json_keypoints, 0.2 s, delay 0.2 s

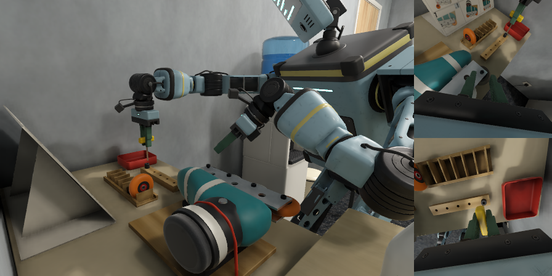R 680 -225 120, -1 -1 -100, 41 -91 0, 15. L 502 32 162, 55 -42 -72, -60 -80 1, 31. Base. Camera 770 632 357, -34 -91 -25, -94 35 1
{"right": {"points": [680.9, -224.0, 240.3, 672.4, -208.6, 120.3, 686.9, -240.7, 120.3]}, "left": {"points": [435.4, 83.2, 248.1, 486.4, 12.2, 162.2, 516.8, 52.5, 161.8]}, "base": [0.0, 0.0, 0.000]}

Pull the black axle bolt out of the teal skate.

{"right": {"points": [683.2, -227.8, 237.8, 678.4, -219.1, 117.8, 685.8, -237.7, 117.8]}, "left": {"points": [435.2, 83.8, 248.0, 486.1, 12.7, 162.0, 516.6, 52.9, 161.7]}}
